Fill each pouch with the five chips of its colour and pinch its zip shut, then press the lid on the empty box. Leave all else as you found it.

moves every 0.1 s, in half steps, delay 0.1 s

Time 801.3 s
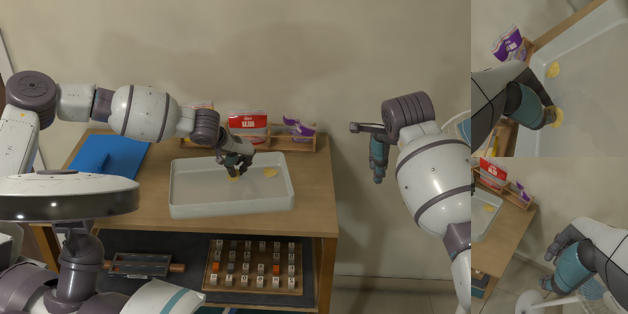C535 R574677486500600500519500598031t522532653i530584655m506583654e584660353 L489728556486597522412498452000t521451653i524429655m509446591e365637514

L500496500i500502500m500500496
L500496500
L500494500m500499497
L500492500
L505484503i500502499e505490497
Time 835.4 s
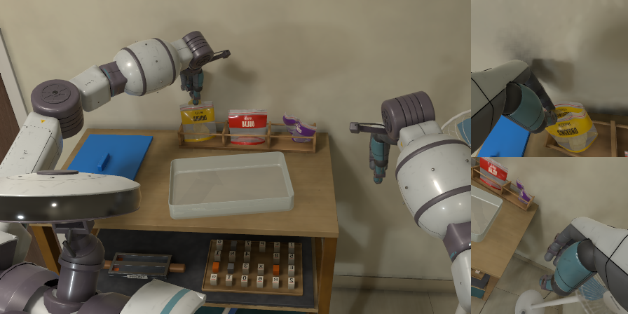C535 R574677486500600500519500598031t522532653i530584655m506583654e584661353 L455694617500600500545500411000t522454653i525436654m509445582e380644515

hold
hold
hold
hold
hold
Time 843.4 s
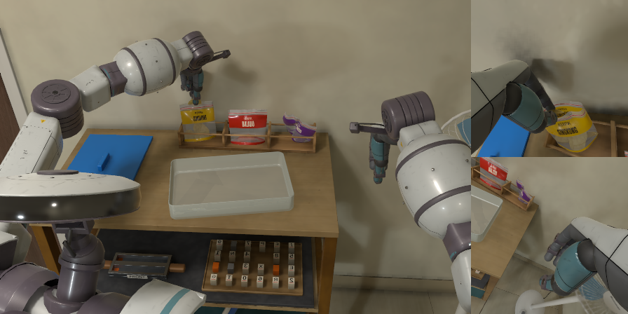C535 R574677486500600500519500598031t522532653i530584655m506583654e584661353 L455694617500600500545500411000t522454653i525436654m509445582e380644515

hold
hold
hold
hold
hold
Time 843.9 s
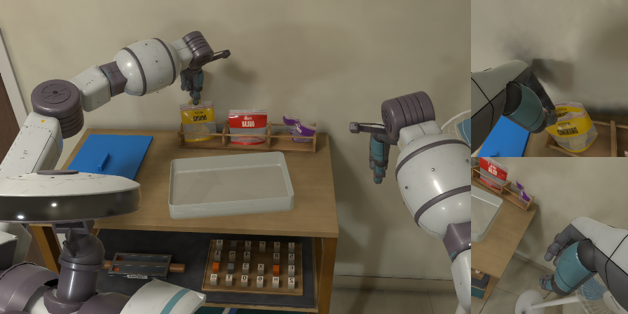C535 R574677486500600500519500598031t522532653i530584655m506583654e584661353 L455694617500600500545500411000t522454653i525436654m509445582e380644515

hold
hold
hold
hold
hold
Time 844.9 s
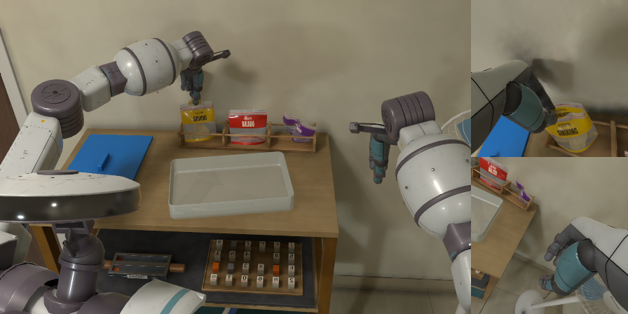C535 R574677486500600500519500598031t522532653i530584655m506583654e584661353 L455694617500600500545500411000t522454653i525436654m509445582e380644515

hold
hold
hold
hold
hold
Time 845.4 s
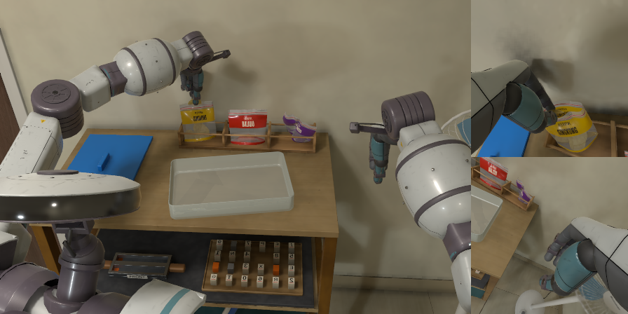C535 R574677486500600500519500598031t522532653i530584655m506583654e584661353 L455694617500600500545500411000t522454653i525436654m509445582e380644515

hold
hold
hold
hold
hold
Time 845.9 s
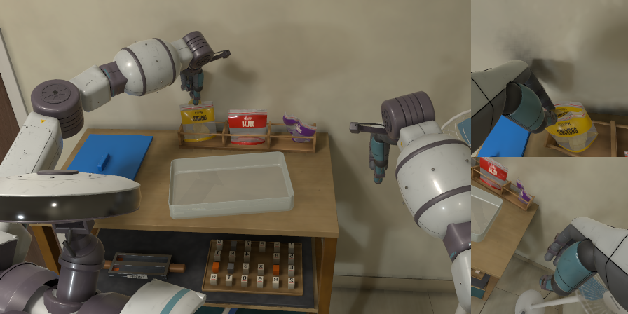C535 R574677486500600500519500598031t522532653i530584655m506583654e584661353 L455694617500600500545500411000t522454653i525436654m509445582e380644515

hold
hold
hold
hold
hold
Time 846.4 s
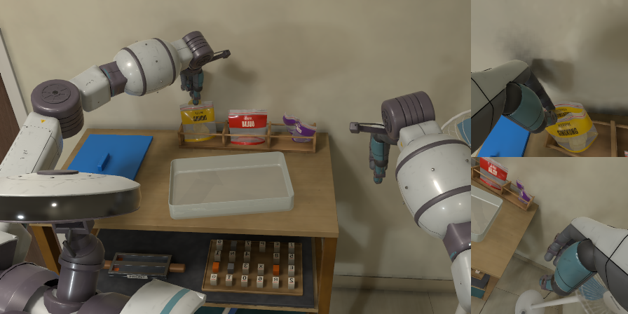C535 R574677486500600500519500598031t522532653i530584655m506583654e584661353 L455694617500600500545500411000t522454653i525436654m509445582e380644515

hold
hold
hold
hold
hold
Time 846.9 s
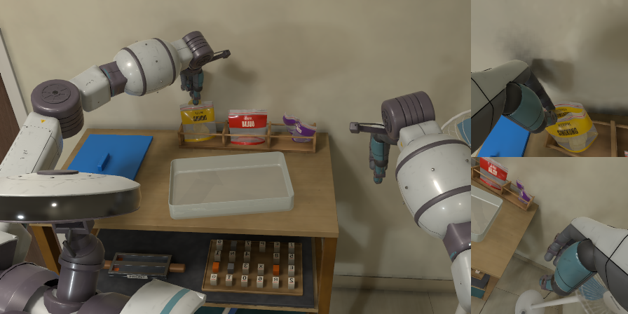C535 R574677486500600500519500598031t522532653i530584655m506583654e584661353 L455694617500600500545500411000t522454653i525436654m509445582e380644515

hold
hold
hold
hold
hold
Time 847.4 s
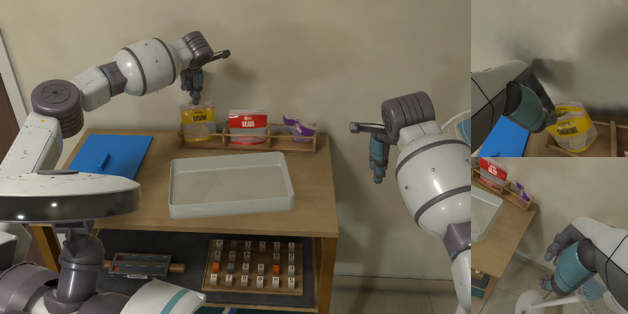C535 R574677486500600500519500598031t522532653i530584655m506583654e584661353 L455694617500600500545500411000t522454653i525436654m509445582e380644515

hold
hold
hold
hold
hold
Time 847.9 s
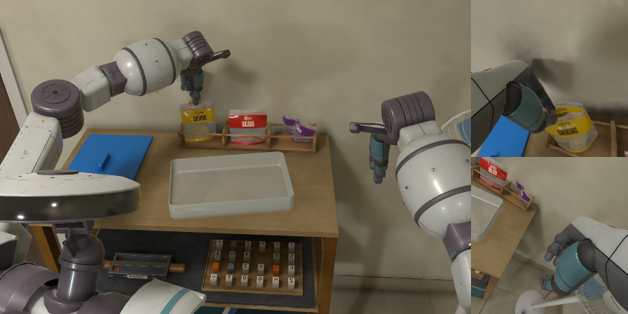C535 R574677486500600500519500598031t522532653i530584655m506583654e584661353 L455694617500600500545500411000t522454653i525436654m509445582e380644515

hold
hold
hold
hold
hold
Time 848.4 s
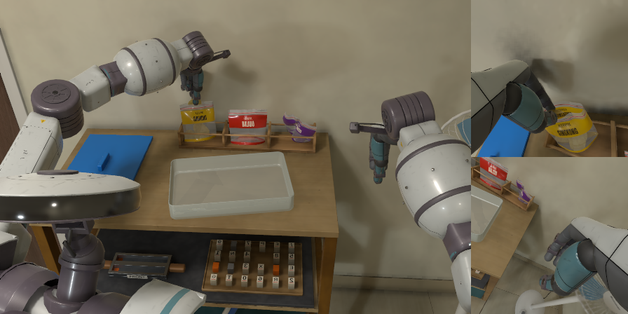C535 R574677486500600500519500598031t522532653i530584655m506583654e584661353 L455694617500600500545500411000t522454653i525436654m509445582e380644515

hold
hold
hold
hold
Lt500498500i500502500
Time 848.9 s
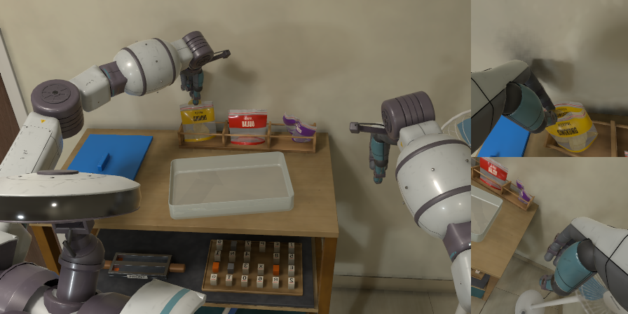C535 R574677486500600500519500598031t522532653i530584655m506583654e584661353 L455694617500600500545500411000t522454653i525436654m509445582e380644515

Lt500499500i500501500
Lt500501500i500500499
Li500499500
Lt500501500i500498500
Lt501501500
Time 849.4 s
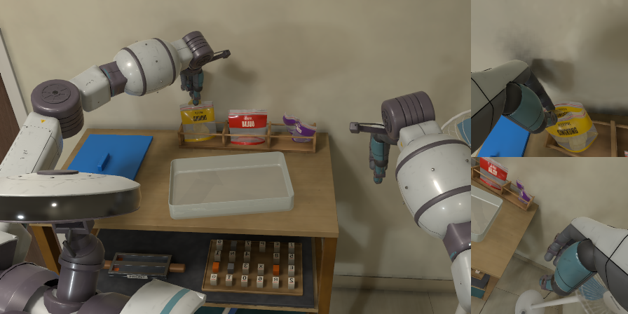C535 R574677486500600500519500598031t522532653i530584655m506583654e584661353 L455694617500600500545500411000t521456653i525435654m509445582e380644515

Lt500504500i499496500
Lt500508500i498489500m500501505
Lt500511500i498485500m500500507
Lt500512500i498485500m500500503
Lt500510500i499489500m500500503
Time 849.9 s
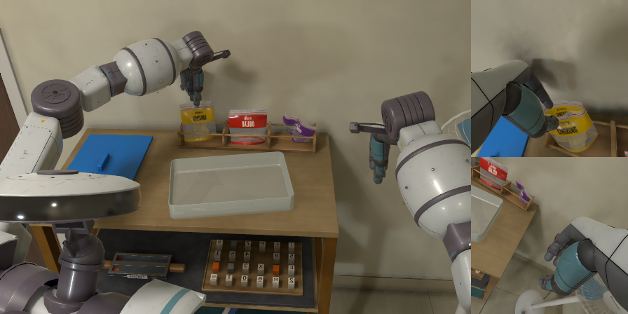C535 R574677486500600500519500598031t522532653i530584655m506583654e584661353 L455694617500600500545500411011t522465653i523422654m509446587e380644515

Lt500505500m500500503
Lt500501500
Li500498500m500500503
Lm500500503
hold
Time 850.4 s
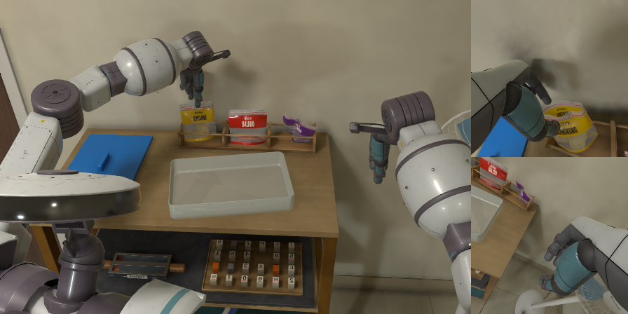C535 R574677486500600500519500598031t522532653i530584655m506583654e584661353 L455694617500600500545500411022t522472653i523413654m509446591e380644515

hold
hold
L498494500
L495476497
L484466496500504500500
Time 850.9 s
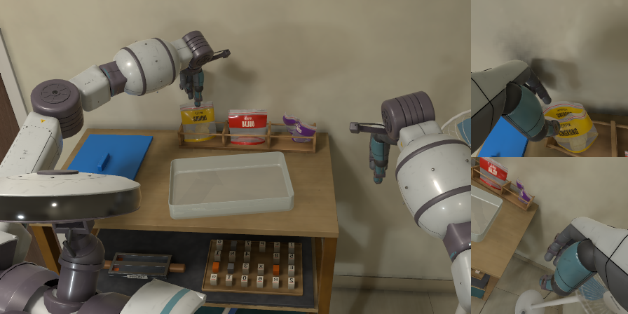C535 R575677486500600500519500598031t522532653i530584655m506583654e584661353 L454694617500600500545500411022t522471653i523412654m509446593e380644515

L466478496500514500500
L451496498500520500500
L446504503500522500500
L454504503498518500500e436498499
L477502501498510500500e467496498
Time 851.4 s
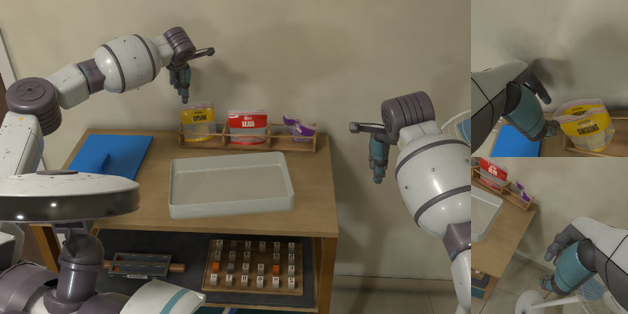C535 R574677486500600500519500598031t522532653i530584655m506583654e584661353 L444690617500600501532501405022t522471653i523412654m509446593e366642515

hold
L502502499
hold
hold
hold
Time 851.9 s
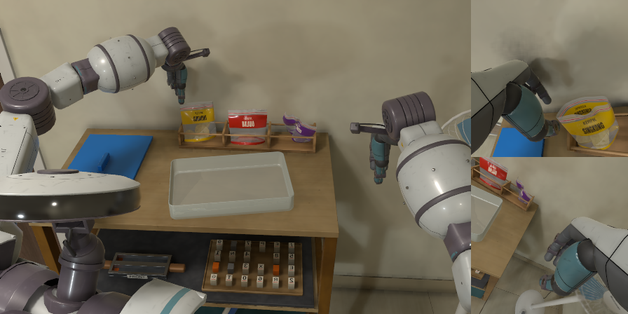C535 R575677486500600500519500598031t522532653i530584655m506583654e584660353 L442690617500600500529500404022t522471653i523412654m509446593e362641515

hold
hold
hold
hold
hold
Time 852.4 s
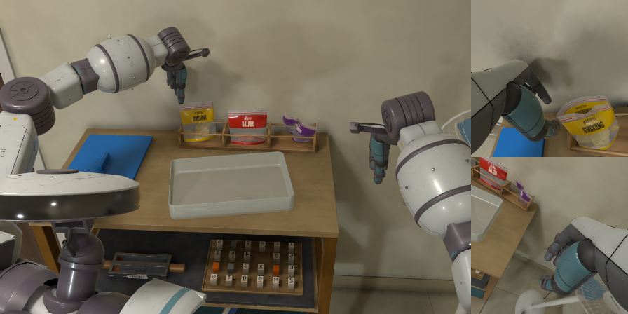C535 R575677486500600500519500598031t522532653i530584655m506583654e584660353 L442690617500600500530500404022t522471653i523412654m509446593e362641515

hold
hold
hold
hold
hold
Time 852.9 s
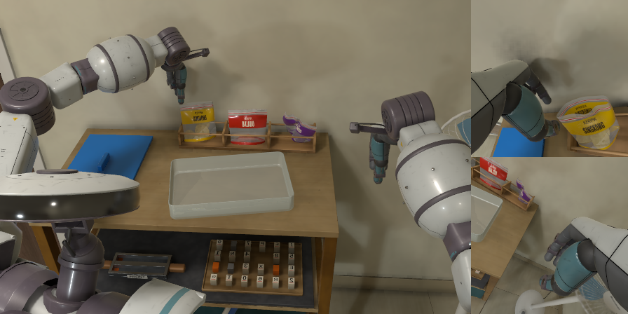C535 R575677486500600500519500598031t522532653i530584655m506583654e584660353 L442690617500600500530500404022t522471653i523412654m509446593e362641515

hold
hold
hold
hold
hold
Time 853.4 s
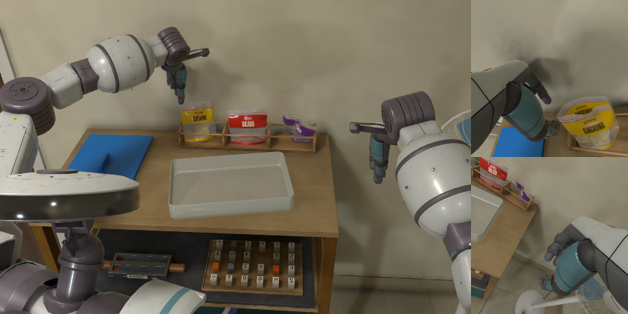C535 R574677486500600500519500598031t522532653i530584655m506583654e584660353 L442690617500600500530500404022t522471653i523412654m509446593e362641515

hold
hold
hold
hold
hold
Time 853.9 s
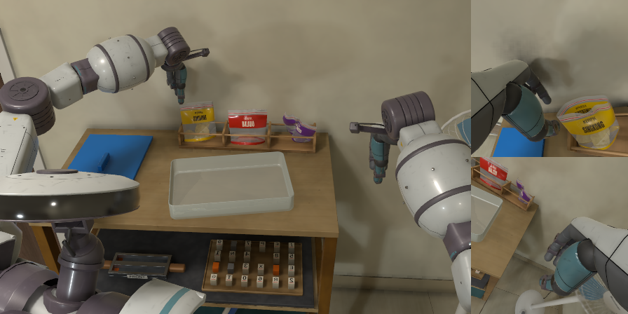C535 R574677486500600500519500598031t522532653i530584655m506583654e584660353 L442690617500600500530500404022t522471653i523412654m509446593e362641515

hold
hold
hold
hold
hold
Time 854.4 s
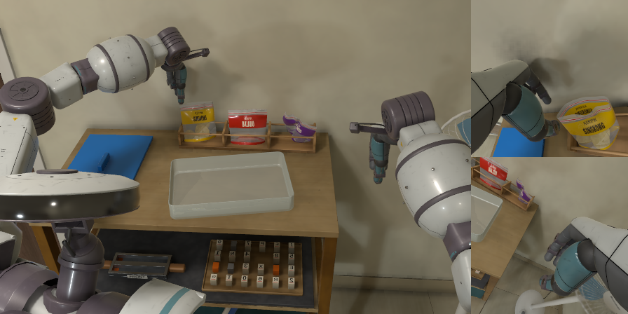C535 R574677486500600500519500598031t522532653i530584655m506583654e584660353 L442690617500600500530500404022t522471653i523412654m509446593e362641515

hold
hold
hold
hold
hold
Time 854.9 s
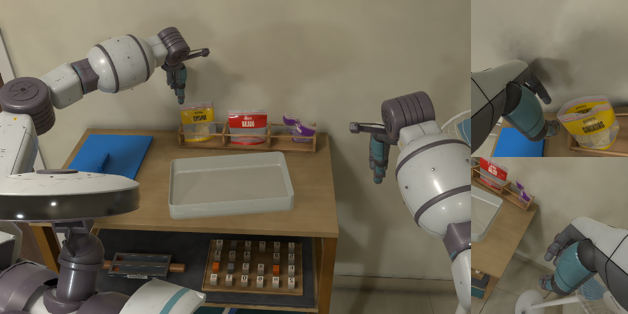C535 R574677486500600500519500598031t522532653i530584655m506583654e584660353 L442690617500600500530500404022t522471653i523412654m509446593e362641515

hold
hold
hold
hold
hold
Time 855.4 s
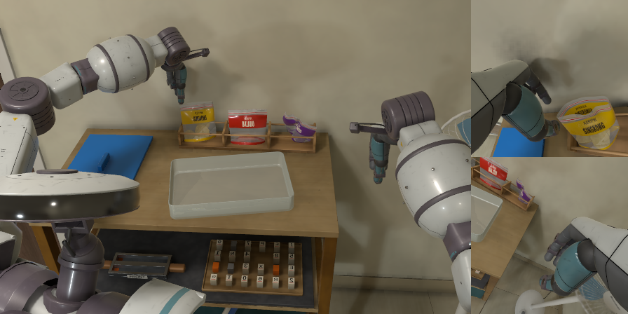C535 R574677486500600500519500598031t522532653i530584655m506583654e584660353 L442690617500600500530500404022t522471653i523412654m509446593e362641515

hold
hold
hold
hold
hold
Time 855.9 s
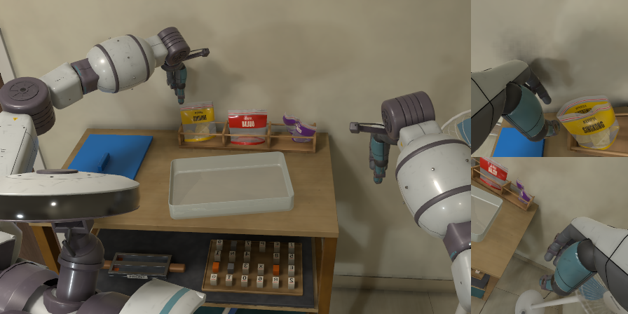C535 R574677486500600500519500598031t522532653i530584655m506583654e584660353 L442690617500600500530500404022t522471653i523412654m509446593e362641515

hold
hold
hold
hold
hold
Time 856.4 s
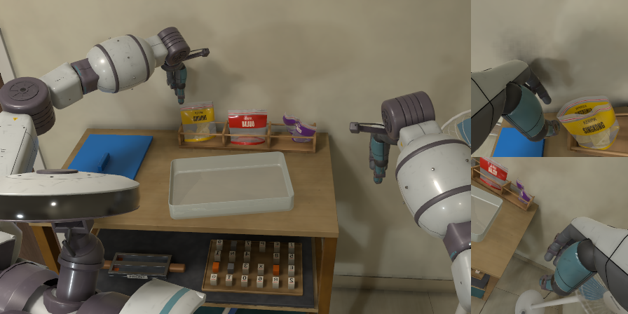C535 R574677486500600500519500598031t522532653i530584655m506583654e584660353 L442690617500600500530500404022t522471653i523412654m509446593e362641515

hold
hold
hold
hold
hold
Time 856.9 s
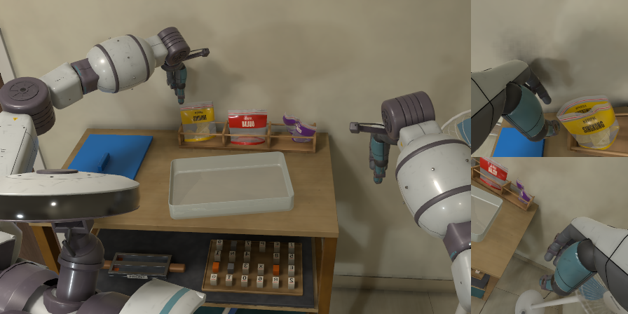C535 R574677486500600500519500598031t522532653i530584655m506583654e584660353 L442690617500600500530500404022t522471653i523412654m509446593e362641515

hold
hold
hold
hold
hold
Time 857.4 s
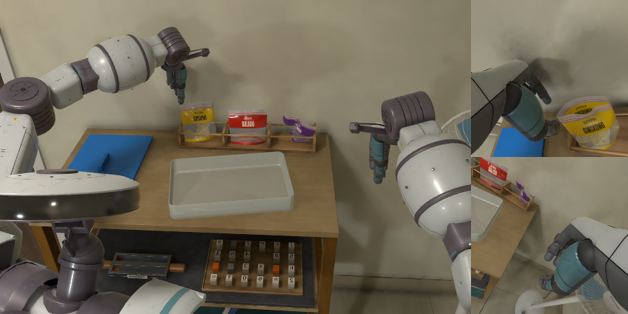C535 R574677486500600500519500598031t522532653i530584655m506583654e584660353 L442690617500600500530500404022t522471653i523412654m509446593e362641515

hold
hold
hold
hold
hold
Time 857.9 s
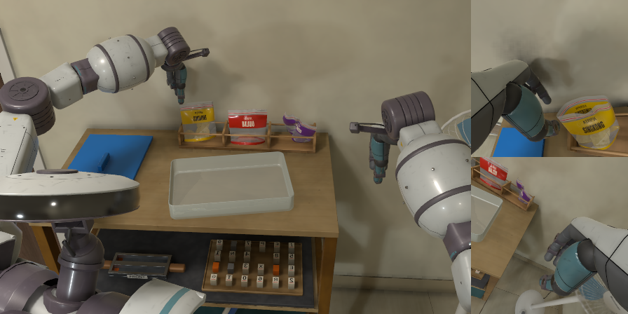C535 R574677486500600500519500598031t522532653i530584655m506583654e584660353 L442690617500600500530500404022t522471653i523412654m509446593e362641515

hold
hold
hold
hold
hold
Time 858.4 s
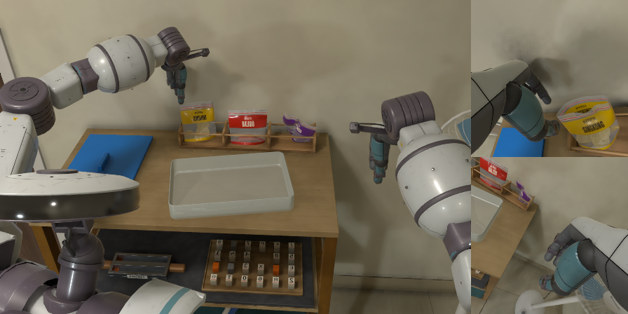C535 R574677486500600500519500598031t522532653i530584655m506583654e584660353 L442690617500600500530500404022t522471653i523412654m509446593e362641515

hold
hold
hold
hold
hold
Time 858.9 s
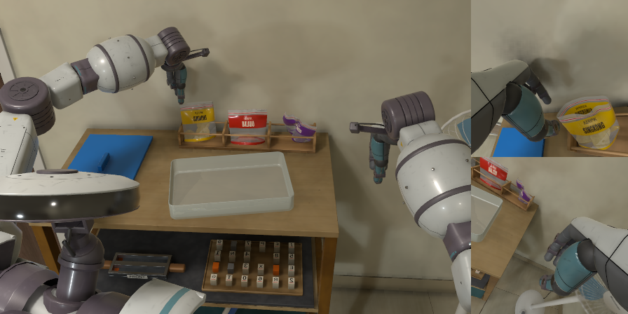C535 R574677486500600500519500598031t522532653i530584655m506583654e584660353 L442690617500600500530500404022t522471653i523412654m509446593e362641515

hold
hold
hold
hold
hold
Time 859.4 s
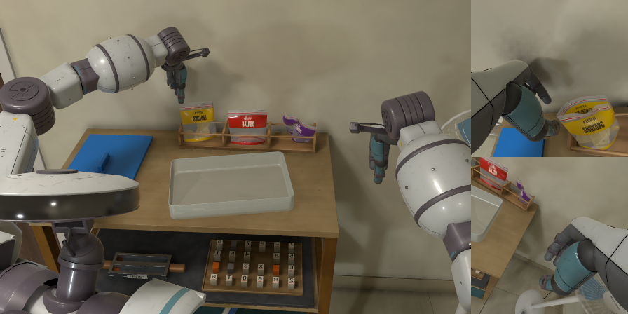C535 R574677486500600500519500598031t522532653i530584655m506583654e584660353 L442690617500600500530500404022t522471653i523412654m509446593e362641515

hold
hold
hold
hold
hold
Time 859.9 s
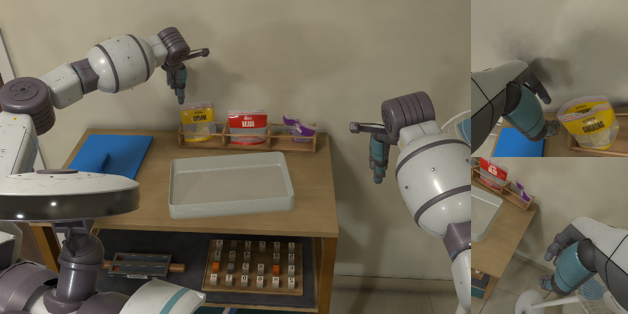C535 R574677486500600500519500598031t522532653i530584655m506583654e584660353 L442690617500600500530500404022t522471653i523412654m509446593e362641515

hold
hold
hold
hold
hold
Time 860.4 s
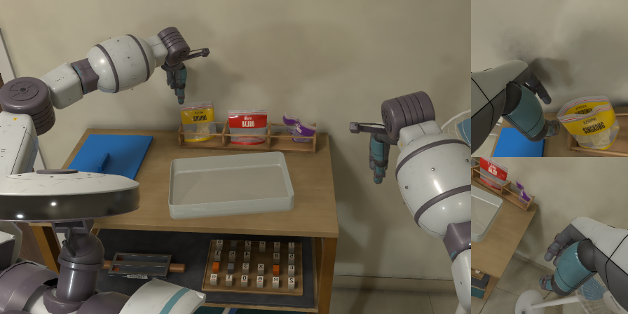C535 R574677486500600500519500598031t522532653i530584655m506583654e584660353 L442690617500600500530500404022t522471653i523412654m509446593e362641515

hold
hold
hold
hold
hold
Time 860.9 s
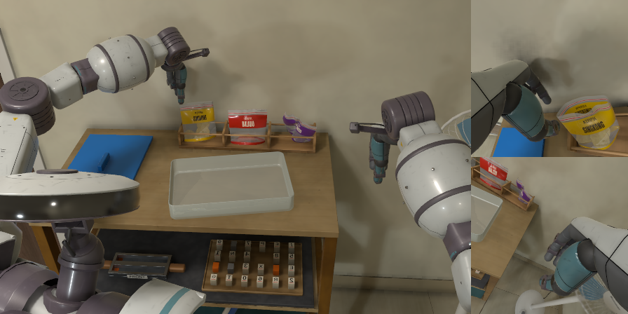C535 R574677486500600500519500598031t522532653i530584655m506583654e584660353 L442690617500600500530500404022t522471653i523412654m509446593e362641515

hold
hold
hold
hold
hold
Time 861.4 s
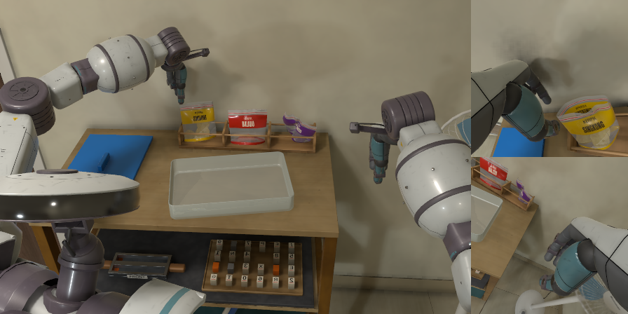C535 R574677486500600500519500598031t522532653i530584655m506583654e584660353 L442690617500600500530500404022t522471653i523412654m509446593e362641515

hold
hold
hold
hold
hold
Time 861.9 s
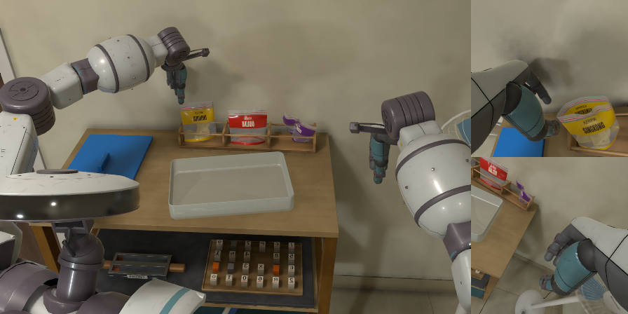C535 R574677486500600500519500598031t522532653i530584655m506583654e584660353 L442690617500600500530500404022t522471653i523412654m509446593e362641515

hold
hold
hold
hold
hold
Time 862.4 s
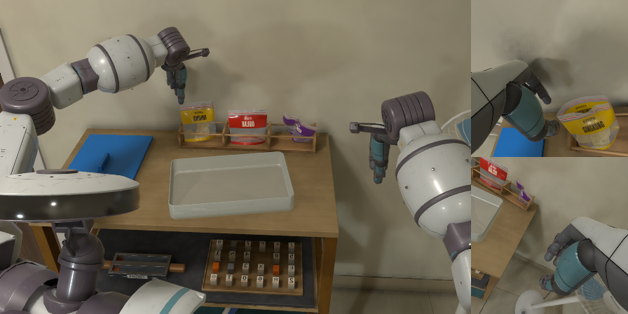C535 R574677486500600500519500598031t522532653i530584655m506583654e584660353 L442690617500600500530500404022t522471653i523412654m509446593e362641515

hold
hold
hold
hold
hold
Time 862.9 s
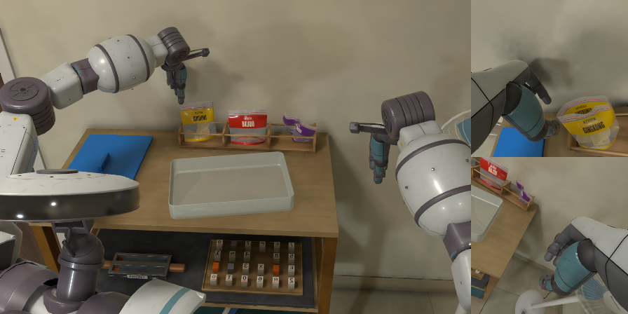C535 R574677486500600500519500598031t522532653i530584655m506583654e584660353 L442690617500600500530500404022t522471653i523412654m509446593e362641515

hold
hold
hold
L501516504496508499500
L502532507494514499500
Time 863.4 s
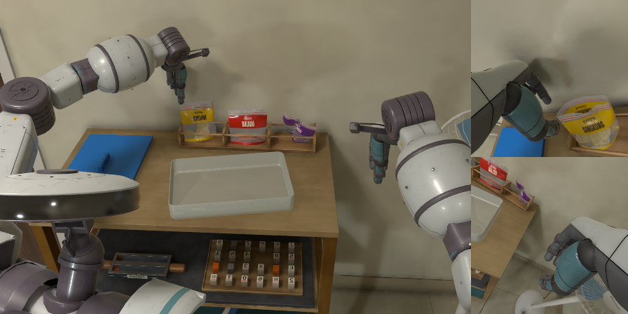C535 R574677486500600500519500598031t522532653i530584655m506583654e584660353 L442690617500600500529500404022t522471653i523412654m509446593e362641515

L501542506492514498500
L501542504495512497500
L501538502
L500532500e497510503
L500520500500500500500
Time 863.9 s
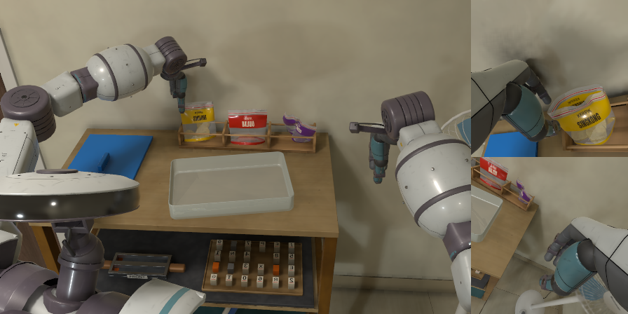C535 R574677486500600500519500598031t522532653i530584655m506583654e584660353 L443701618501600495519495402022t522471653i523412654m509446593e360648517

hold
hold
hold
hold
hold
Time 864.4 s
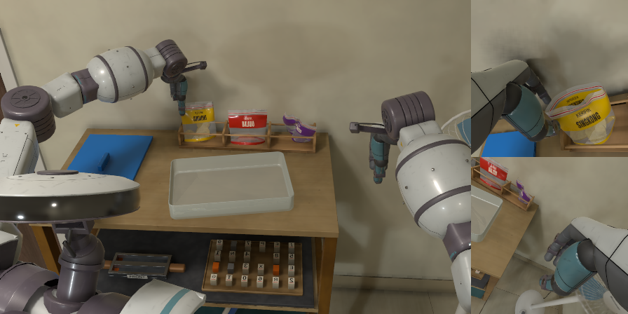C535 R574677486500600500519500598031t522532653i530584655m506583654e584661353 L443702618501600495519495402022t522471653i523412654m509446593e360648517

hold
hold
hold
hold
hold
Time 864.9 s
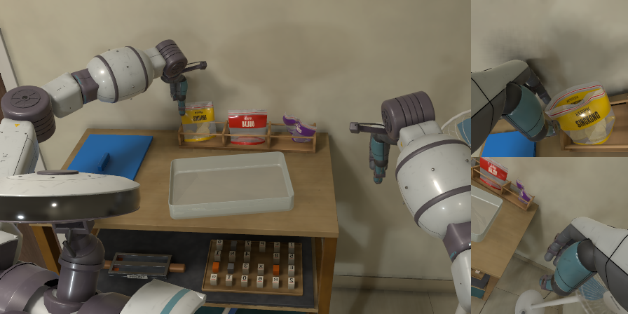C535 R574677486500600500519500598031t522532653i530584655m506583654e584661353 L443702618501600495519495402022t522471653i523412654m509446593e360648517

hold
hold
hold
hold
hold
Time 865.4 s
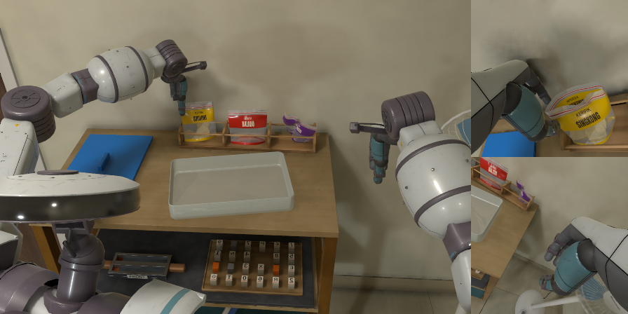C535 R574677486500600500519500598031t522532653i530584655m506583654e584661353 L443702618501600495519495402022t522471653i523412654m509446593e360648517

hold
hold
hold
hold
hold
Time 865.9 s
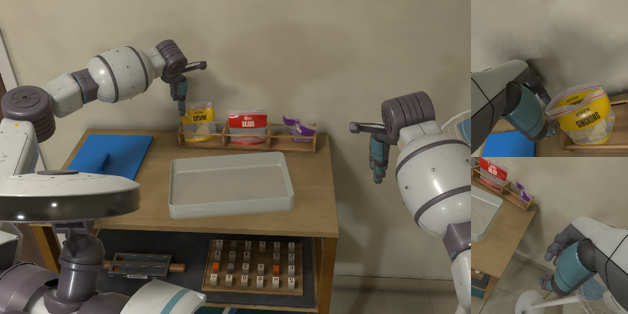C535 R574677486500600500519500598031t522532653i530584655m506583654e584661353 L443702618501600495519495402022t522471653i523412654m509446593e360648517

hold
L508500500t500497500i500501500
L514498501t500496500i500503500
L512498501
Lt500497500i500503500
Lt500497500i500503500
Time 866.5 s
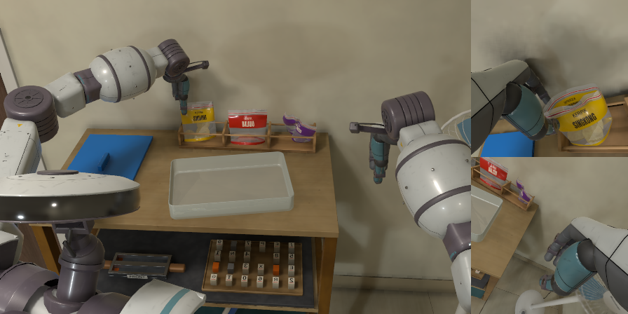C535 R575677486500600500519500598031t522532653i530584655m506583654e584661353 L445702618501600495519495402018t522468653i523414654m509446593e362648517

hold
Lt499497500i500503500
Li500503500
Lt500497500i500503500
Lt500497500i500503500
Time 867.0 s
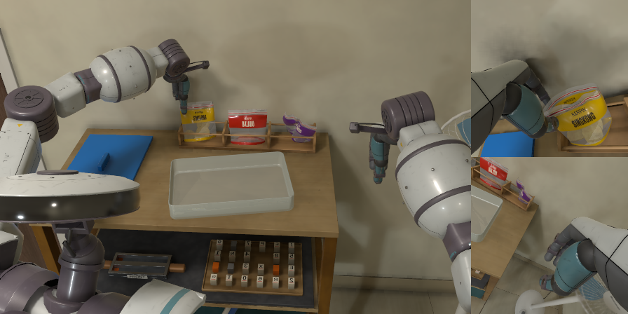C535 R574677486500600500519500598031t522532653i530584655m506583654e584661353 L445702618501600495519495402012t521464653i523418654m509446593e362648517

Lt500497500i500503500
Lt500497500i500503500
Lt500497500i500503500
Lt500497500i500503500
Lt500497500i501504500
